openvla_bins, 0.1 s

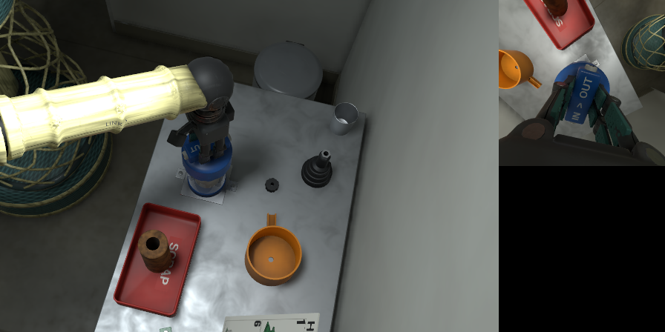R -86 -42 1120, -8 39 92, -45 -83 32, 34. Base. Camera 1213, 7 -39 -92

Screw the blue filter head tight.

128 127 127 127 135 145 168 128 128 128
